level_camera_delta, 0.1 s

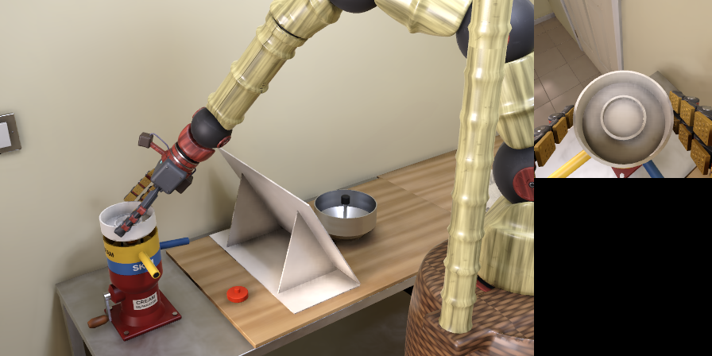R -318 616 1136, -70 71 2, 3 0 100, 114. Camera 1656, -1 43 90, 100 3 0

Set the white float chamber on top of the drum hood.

R501503499500500500494
